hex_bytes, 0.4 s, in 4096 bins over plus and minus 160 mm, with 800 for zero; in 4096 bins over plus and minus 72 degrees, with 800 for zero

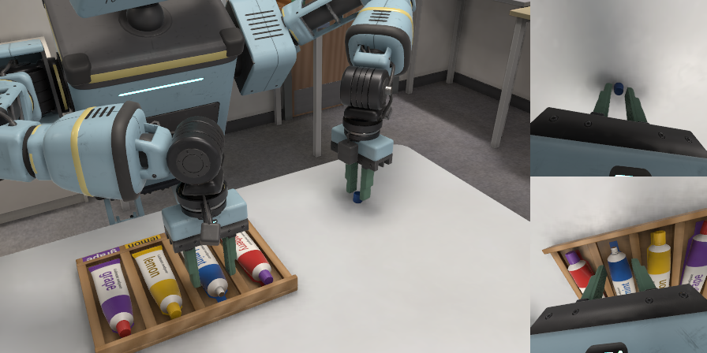R -103 508 573, 0 100 0, -90 0 -43, 46. L 156 526 814, 0 100 0, 61 0 -79, 25. Base. Camera 553, -2 51 86, 100 5 0

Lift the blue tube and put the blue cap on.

8027FF893800800800956800803885800800800C67800800800
